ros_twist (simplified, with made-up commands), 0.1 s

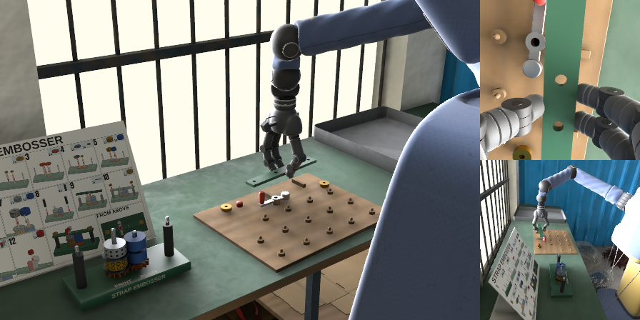R 768 -319 905, -1 0 -100, 100 0 -1, 26, tips 0 -25 176, 15 23 178, -15 23 178. Camera -291 751 1581, 70 -60 -40, -65 -76 0

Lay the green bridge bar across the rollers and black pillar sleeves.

twist: {linear: {x: -0.014, y: 0.170, z: 0.065}, angular: {x: 0.00, y: 0.00, z: 0.92}}
gripper: {position: 0.011}
thumb: {thumb_x: 0.000, thumb_y: 0.000, thumb_z: 0.000}
index: {index_x: 0.000, index_y: 0.000, index_z: 0.000}
middle: {middle_x: 0.000, middle_y: 0.000, middle_z: 0.000}
